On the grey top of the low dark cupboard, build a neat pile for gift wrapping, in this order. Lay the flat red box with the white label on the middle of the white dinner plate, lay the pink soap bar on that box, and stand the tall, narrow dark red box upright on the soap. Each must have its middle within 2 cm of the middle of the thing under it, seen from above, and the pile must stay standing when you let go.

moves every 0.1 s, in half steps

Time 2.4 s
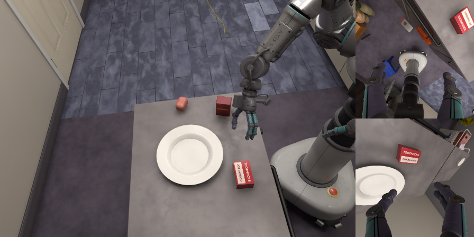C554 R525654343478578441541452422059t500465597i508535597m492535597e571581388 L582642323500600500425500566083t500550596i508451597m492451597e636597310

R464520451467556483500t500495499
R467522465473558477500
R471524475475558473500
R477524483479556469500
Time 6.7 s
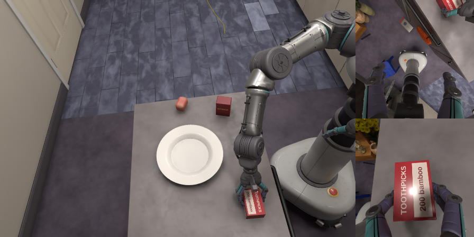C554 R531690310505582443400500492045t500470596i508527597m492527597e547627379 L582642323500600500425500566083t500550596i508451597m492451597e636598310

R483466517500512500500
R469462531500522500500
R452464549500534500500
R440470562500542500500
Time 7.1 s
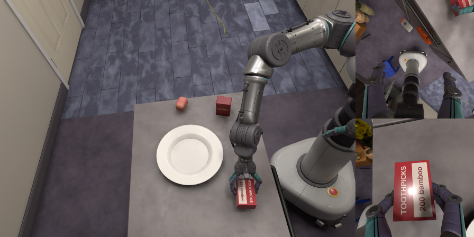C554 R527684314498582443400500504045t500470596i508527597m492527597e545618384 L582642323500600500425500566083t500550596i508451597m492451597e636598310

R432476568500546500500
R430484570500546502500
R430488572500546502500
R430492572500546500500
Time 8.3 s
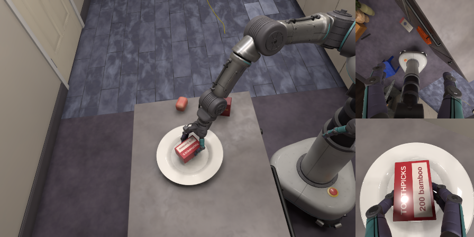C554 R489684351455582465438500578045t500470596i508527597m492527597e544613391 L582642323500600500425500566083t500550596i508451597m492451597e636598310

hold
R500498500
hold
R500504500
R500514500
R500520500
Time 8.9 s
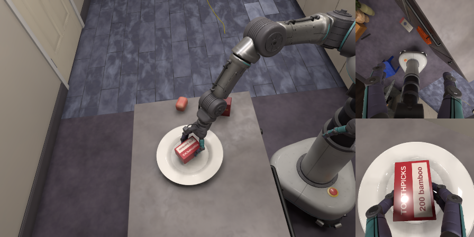C554 R489685351455582465438500578045t500470596i508527597m492527597e543615391 L582642323500600500425500566083t500550596i508451597m492451597e636598310

R500518500
R500514500
R502512502
R502508500t500506500i500495500m500495500
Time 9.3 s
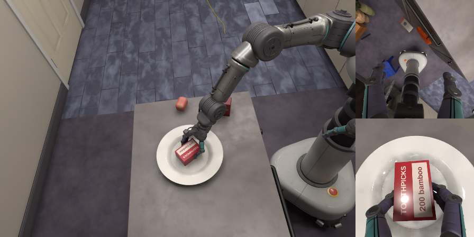C554 R489689351455582465438500578045t500470596i508527597m492527597e543617390 L582642323500600500425500566083t500550596i508451597m492451597e636598310

R502506500t500499500i500499500m500499500
Ri500501500m500501500
hold
R500500500t500499500i500501500m500501500
Ri500501500m500501500
Rt500495500i500505500m500505500
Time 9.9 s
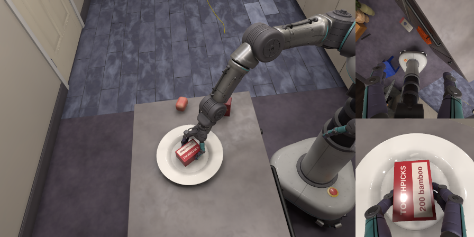C554 R489690351455582465438500578049t500468596i508529597m492529597e543618390 L582642323500600500425500566083t500550596i508451597m492451597e636598310

Rt500495500i500507500m500507500
Rt500497500
hold
R502494502t500499500m500502500
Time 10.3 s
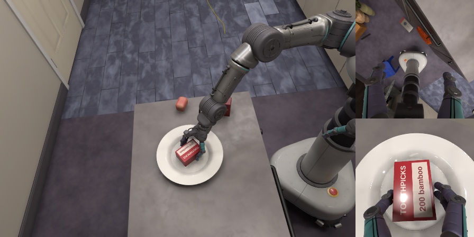C554 R489690351455582465438500578059t500464596i508535597m492535597e543618390 L582642323500600500425500566083t500550596i508451597m492451597e636598310

R504486502t500497500i500504500m500504500
R506476506
R508464514
R509452532500494500500t500506500i500496500m500497500
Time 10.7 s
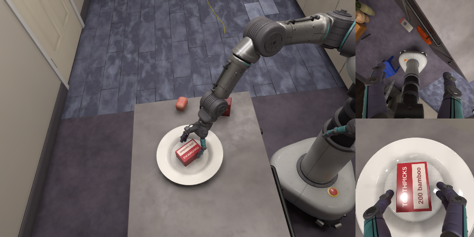C554 R490685353455582464438500578066t500461596i508539597m492538597e543613392 L582642323500600500425500566083t500550596i508451597m492451597e636598310

R506442558500484500500i500496500
R502446580500476500500m500496500e494468616
R497460596500474500500t500501500i500496500m500496500
R491474604500472500500m500496500
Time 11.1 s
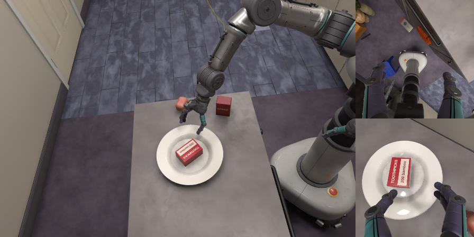C554 R491675366460582459428500570056t500467596i508535597m492535597e543606413 L582642323500600500425500566083t500550596i508451597m492451597e636598310

R487486606500472500500t500501500i500496500m500496500
R485494608500472500500t500501500i500501500m500501500
R483502608500472500500t500503500i500497500m500497500
R483510604500474500500t500499500i500499500m500499500
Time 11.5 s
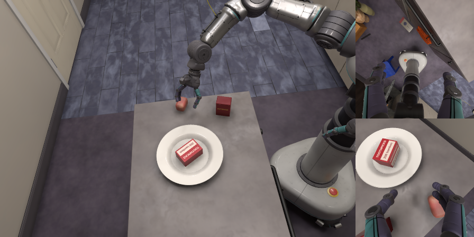C554 R487673391471582451414500551052t500468596i508532597m492532597e545616436 L582642323500600500425500566083t500550596i508451597m492451597e636598310

R481518595500476500500t500499500i500500499m500500499
R484524572500480500500t500505500i500496500m500497500
R487528540500486500500t500501500i500499500m500499500
R492522514500492500500t500502500i500498500m500497500
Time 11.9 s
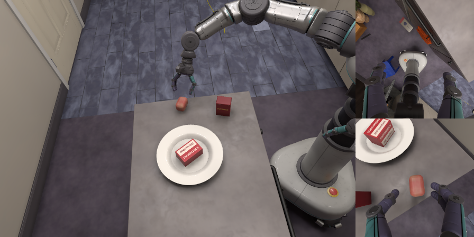C554 R484678406478582447408500538047t500470596i508529597m492529597e545625439 L582642323500600500425500566083t500550596i508451597m492451597e636598310

R496512502t500499500i500501500m500501500
hold
hold
hold
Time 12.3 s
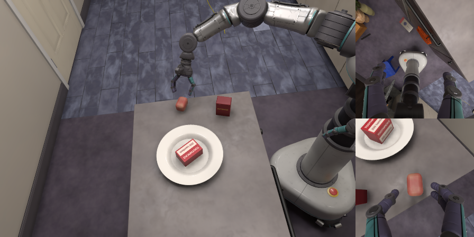C554 R483679407479582446407500537049t500470597i508530597m492530597e544625437 L582642323500600500425500566083t500550596i508451597m492451597e636598310

R498512492
R495528484
R493542480
R493548480t500501500i500499500m500498500
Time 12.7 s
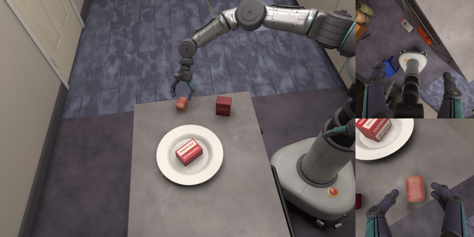C554 R482685404479582447407500537049t500469597i508530597m492530597e542627433 L582642323500600500425500566083t500550596i508451597m492451597e636598310

R494542486t500504500i500495500m500495500
R498528494t500508500i500492500m500492500
R500514498t500510500i500489500m500490500
Rt500510500i500488500m500489500
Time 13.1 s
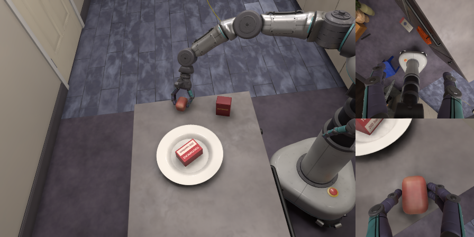C554 R481691402479582446407500537035t500476597i508523597m492523597e541632428 L582642323500600500425500566083t500550596i508451597m492451597e636598310

Rt500502499i500498499m500498499
Rt500506498i500497499m500497499
Rt500511496i500494498m500494498
Rt500513496i500492498m500492498
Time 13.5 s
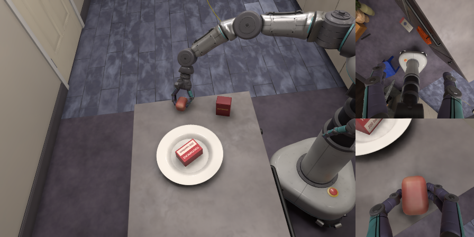C554 R481691402479582446407500537032t500478596i508522597m492522597e540632428 L582642323500600500425500566083t500550596i508451597m492451597e636598310

Ri500490498m500490498
Rt500511497
R500496500
R500488500
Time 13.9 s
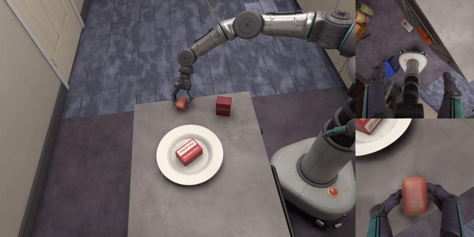C554 R481691402479582447407500537031t500479596i508521597m492521597e540632428 L582642323500600500425500566083t500550596i508451597m492451597e636598310

R502476498
R502458492500506500500
R503444480500512500500
R505440454500518500500
